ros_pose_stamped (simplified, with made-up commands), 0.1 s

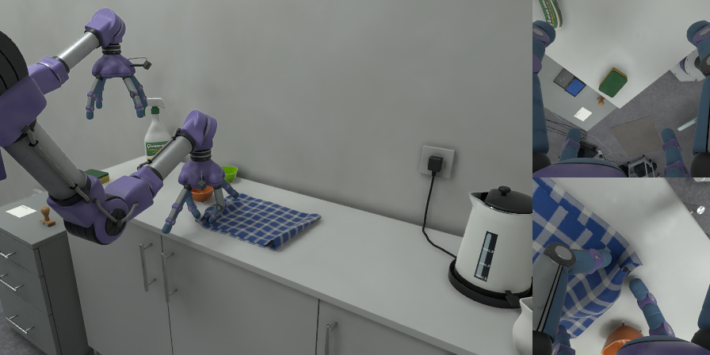R 621 -227 20, 1 0 -100, 18 98 0, 41, tips 0 -31 179, 146 0 158, 0 30 179, -144 0 159. L 753 194 274, 0 0 -100, -16 -99 0, 195, tips 0 110 179, 110 0 179, 0 -110 179, -110 0 179. Camera -331 -893 600, 84 41 -37, 44 -90 0
right_pose: {position: {x: 0.6213, y: -0.2273, z: 0.0199}, orientation: {x: 0.091, y: 0.996, z: 0.000, w: 0.003}}
right_gripper: {position: 0.0413}
right_thumb: {thumb_x: 0.0000, thumb_y: -0.0311, thumb_z: 0.1788}
right_index: {index_x: 0.1456, index_y: 0.0000, index_z: 0.1578}
right_middle: {middle_x: 0.0001, middle_y: 0.0298, middle_z: 0.1790}
right_ring: {ring_x: -0.1443, ring_y: 0.0002, ring_z: 0.1592}
left_pose: {position: {x: 0.7530, y: 0.1938, z: 0.2736}, orientation: {x: -0.997, y: 0.080, z: 0.001, w: 0.001}}
left_gripper: {position: 0.1954}
left_thumb: {thumb_x: 0.0000, thumb_y: 0.1098, thumb_z: 0.1788}
left_index: {index_x: 0.1099, index_y: 0.0000, index_z: 0.1788}
left_middle: {middle_x: 0.0000, middle_y: -0.1098, middle_z: 0.1788}
left_ring: {ring_x: -0.1099, ring_y: 0.0000, ring_z: 0.1788}

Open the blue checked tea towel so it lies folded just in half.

right_pose: {position: {x: 0.6184, y: -0.2285, z: 0.0189}, orientation: {x: 0.089, y: 0.996, z: 0.003, w: -0.001}}
right_gripper: {position: 0.0425}
right_thumb: {thumb_x: 0.0000, thumb_y: -0.0320, thumb_z: 0.1797}
right_index: {index_x: 0.1458, index_y: 0.0000, index_z: 0.1576}
right_middle: {middle_x: 0.0002, middle_y: 0.0301, middle_z: 0.1790}
right_ring: {ring_x: -0.1465, ring_y: 0.0002, ring_z: 0.1576}
